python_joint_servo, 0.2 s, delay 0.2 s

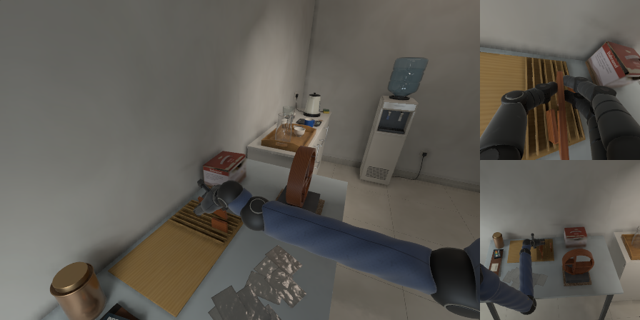R joints 0 23 17 91 16 -55 89, 725 -800 135, 50 -61 -62, -53 -78 34, 5, tips 0 -14 175, 15 12 177, -15 14 178. Torso joints 913. Base. Camera 509 -146 657, 11 -89 -45, -99 -12 0
arm.servo_j([0.000, 0.408, 0.292, 1.596, 0.283, -0.966, 1.553])
arm.gripper.move(0.005)
arm.move_thumb(0.000, -0.014, 0.175)
arm.move_index(0.015, 0.012, 0.177)
arm.move_middle(-0.015, 0.014, 0.178)
torso.move(0.913)
base.move(0.000, 0.000, 0.000)

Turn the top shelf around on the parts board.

arm.servo_j([0.058, 0.462, 0.224, 1.592, 0.189, -1.198, 1.446])
arm.gripper.move(0.000)
arm.move_thumb(0.000, -0.002, 0.170)
arm.move_index(0.015, 0.003, 0.173)
arm.move_middle(-0.015, 0.002, 0.173)
